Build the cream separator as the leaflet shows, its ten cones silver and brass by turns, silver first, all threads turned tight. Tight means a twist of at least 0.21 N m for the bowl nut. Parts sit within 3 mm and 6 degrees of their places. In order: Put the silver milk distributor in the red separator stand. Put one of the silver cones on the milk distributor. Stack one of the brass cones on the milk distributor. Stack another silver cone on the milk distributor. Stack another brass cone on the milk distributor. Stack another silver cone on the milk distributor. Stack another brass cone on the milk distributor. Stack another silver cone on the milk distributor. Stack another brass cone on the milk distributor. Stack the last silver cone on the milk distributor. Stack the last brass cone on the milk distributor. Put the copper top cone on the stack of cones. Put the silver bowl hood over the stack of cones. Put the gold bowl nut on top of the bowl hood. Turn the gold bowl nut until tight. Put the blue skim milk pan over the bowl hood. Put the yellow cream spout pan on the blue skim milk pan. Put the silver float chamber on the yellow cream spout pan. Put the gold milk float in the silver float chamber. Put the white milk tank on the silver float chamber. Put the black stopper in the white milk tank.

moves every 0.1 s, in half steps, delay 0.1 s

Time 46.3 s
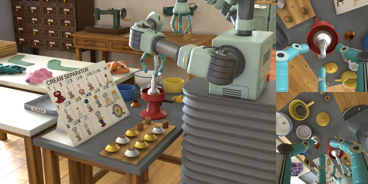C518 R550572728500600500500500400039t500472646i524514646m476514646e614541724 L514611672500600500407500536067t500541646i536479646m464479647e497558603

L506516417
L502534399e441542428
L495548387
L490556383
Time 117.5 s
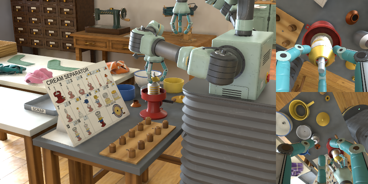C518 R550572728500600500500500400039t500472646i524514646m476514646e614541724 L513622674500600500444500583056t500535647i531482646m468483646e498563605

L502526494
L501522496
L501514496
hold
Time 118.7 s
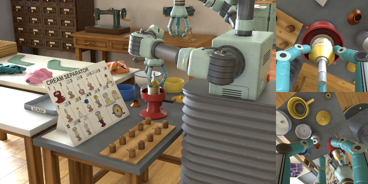C518 R544579726500600500500500400046t500470646i527516646m473515646e610546725 L513627674500600500444500583058t500536646i532482646m467482647e497566605

R433596472 L501462496t500506500i504498500m496497500
R430600469 L501438496i503498500m497498500
R428602468499502502500 L501420496
R428602468 L500416492500498500500
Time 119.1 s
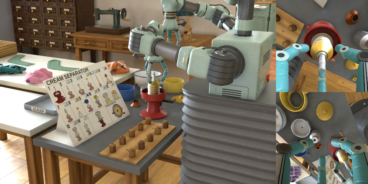C518 R532597721501600500499500400046t500470646i527516646m473516646e600555727 L513618674500600500444500583067t500541646i536480646m464480647e498560604

R428602468 L498422485500494500500
R429602471502502501500 L490428466500486500500
R427602470 L482430445500480500500
R428602468502502501500 L473430424500474500500
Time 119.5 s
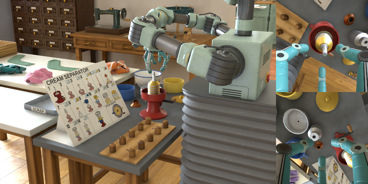C518 R519615717501600500497500400046t500470646i527516646m473516646e588565725 L511606670499600500439500579067t500542646i536479646m464479647e497551600

R428600468499502502500 L469430409501470498500
R428600468499502502500 L467430400501468498500
R429602471499502502500 L466432396500468500500
R429602471 L464434395498468499500e464470410
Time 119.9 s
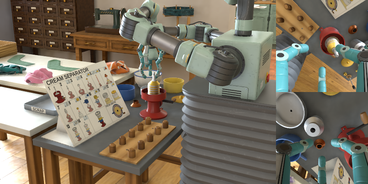C518 R506633712500600500496500400046t500470646i527516646m473516646e576576721 L505594654500600501425499567067t500542646i536479646m464479647e489544585

R429600471502502501500 L462436393498468499500
R435592472 L462440393498468499500
R443582474502502501500 L463440391500468500500
R458562480499502502500 L463442391500468500500
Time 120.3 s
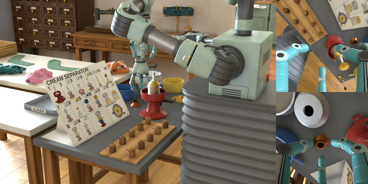C518 R495650708501600500495500400046t500470646i527516646m473516646e565586714 L498584636500600500414500551067t500542646i536479646m464479647e484539568

R471542486 L464442393500470500500
R484520491 L468448402498472499500
L471454414498476499500
L478466434498480499500
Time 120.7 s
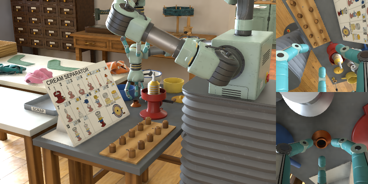C518 R490656706500600500495500400046t500470646i527516646m473516646e561589711 L492575619500600500406500535067t500542646i536479646m464479647e482534551

R502498499 L484476452500486500500
L493486473
hold
hold
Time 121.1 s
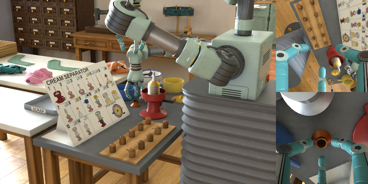C518 R490656706500600500495500400046t500470646i527516646m473516646e561590711 L489572613500600500404500530067t500542646i536479646m464479647e483533545

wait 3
R502496501
R504496501 L502498501
hold
hold
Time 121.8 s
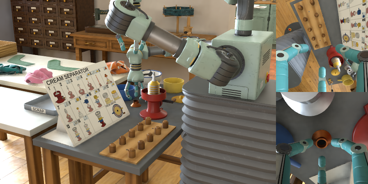C518 R490656706500600500495500400046t500470646i527516646m473516646e561590711 L489572613500600500404500530067t500542646i536479646m464479647e483532545

hold
hold
R501510498
R500524500
R501532498
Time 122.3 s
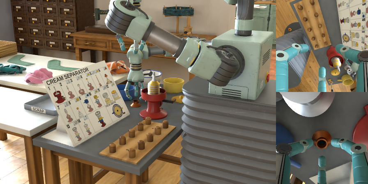C518 R490657707500600500495500400046t500470646i527516646m473516646e561591710 L489572613500600500404500530067t500542646i536479646m464479647e483532546

R501528498
R501518498
hold
hold
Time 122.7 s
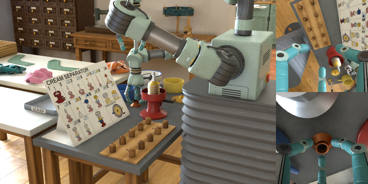C518 R490662707500600500495500400046t500470646i527516646m473516646e560593710 L489572613500600500404500530067t500542646i536479646m464479647e483532546

hold
Rt500503500i497498500m503498500
Rt500511500i490494500m510494500
Ri490494500
Rt500511500i490494500m510494500
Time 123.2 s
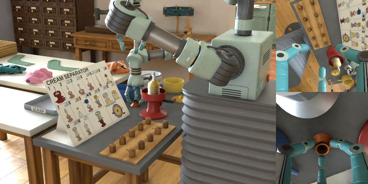C518 R490662707500600500495500400030t500478646i520512647m480512647e560593710 L489572613500600500404500530067t500542646i536479646m464479647e483532546

Rt500501500i498499499m502499499
Rt500503498i495497497m505497497
Rt500506496i491494494m509495494
Rt500508496i489494494m510494495
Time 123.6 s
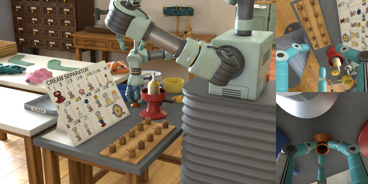C518 R490662707500600500495500400027t500479646i519511646m481510646e560593710 L489572613500600500404500530067t500542646i536479646m464479647e483532546

R502492499t500505498i493496497m506497497
R503478497
R503456495
R507428489i494496497
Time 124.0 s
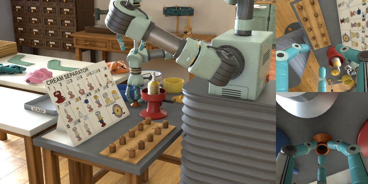C518 R490660706500600500495500400027t500479646i519511646m481510646e561591710 L489572613500600500404500530067t500542646i536479646m464479647e483532546

R513402483
R521382475i493496497m507497497
R528374464t500506497i491495496m508496496
R533372455t500507497i490494496m509495496
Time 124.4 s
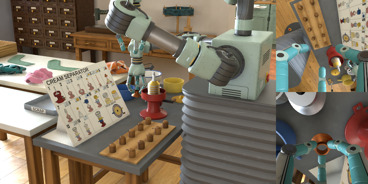C518 R493642703500600500495500400027t500479646i519511646m481510646e563581714 L489572613500600500404500530067t500542646i536479646m464479647e483532545

R536372450
R539376446
R542378443
R546382438
